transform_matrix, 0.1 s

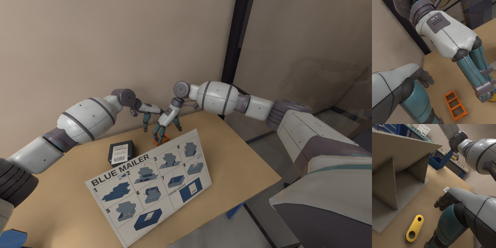R 623 -170 125, 0 0 -100, -21 98 0, 118, tips 21 -12 152, 30 126 155, 6 127 155. L 738 -119 122, 1 0 -100, -23 97 0, 109, tips 21 7 153, 30 -123 155, 6 -123 154. Base. Head -25 42. Camera 120 -35 664, 67 -31 -67, -42 -91 0
right matrix: -0.977 -0.213 -0.003 0.623 -0.213 0.977 -0.002 -0.170 0.004 -0.002 -1.000 0.125; gripper: 0.118; thumb: 0.021 -0.012 0.152; index: 0.030 0.126 0.155; middle: 0.006 0.127 0.155
left matrix: -0.973 -0.231 0.005 0.738 -0.231 0.973 0.001 -0.119 -0.005 0.000 -1.000 0.122; gripper: 0.109; thumb: 0.021 0.007 0.153; index: 0.030 -0.123 0.155; middle: 0.006 -0.123 0.154
base: 0.000 0.000 0.000
head: -0.436 0.732

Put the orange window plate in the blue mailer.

right matrix: -0.977 -0.213 -0.004 0.604 -0.213 0.977 -0.002 -0.168 0.004 -0.001 -1.000 0.081; thumb: 0.021 -0.013 0.152; index: 0.030 0.127 0.155; middle: 0.006 0.128 0.155
left matrix: -0.973 -0.231 0.003 0.720 -0.231 0.973 0.003 -0.131 -0.003 0.002 -1.000 0.078
